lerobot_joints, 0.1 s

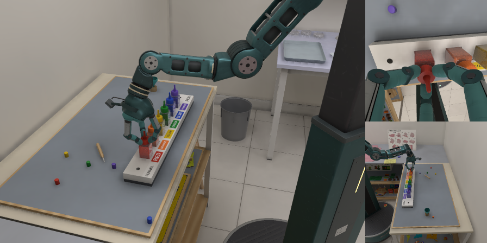R joints -70 30 68 20 -72 142, 230 476 111, 3 -12 -99, 27 -95 13, 21, tips 0 -18 151, 16 9 151, -16 9 151. Torso joints 791. Base. Camera -580 732 706, 76 -36 -54, -43 -90 -1
{"j1.pos": -69.7, "j2.pos": 30.0, "j3.pos": 68.1, "j4.pos": 19.7, "j5.pos": -71.8, "j6.pos": 142.1, "grip.pos": 14, "thumb_x.pos": 0.0, "thumb_y.pos": -17.8, "thumb_z.pos": 150.7, "index_x.pos": 16.5, "index_y.pos": 9.5, "index_z.pos": 150.6, "middle_x.pos": -16.4, "middle_y.pos": 9.5, "middle_z.pos": 151.1, "t1.pos": 790.9, "forward.pos": 0.0, "left.pos": 0.0, "turn_left.pos": 0.0}

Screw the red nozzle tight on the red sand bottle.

{"j1.pos": -71.0, "j2.pos": 28.8, "j3.pos": 70.5, "j4.pos": 10.5, "j5.pos": -68.3, "j6.pos": 160.7, "grip.pos": 14, "thumb_x.pos": 0.0, "thumb_y.pos": 10.8, "thumb_z.pos": 132.6, "index_x.pos": -18.8, "index_y.pos": -11.7, "index_z.pos": 121.6, "middle_x.pos": 19.9, "middle_y.pos": -11.7, "middle_z.pos": 120.9, "t1.pos": 791.1, "forward.pos": 0.0, "left.pos": 0.0, "turn_left.pos": 0.0}
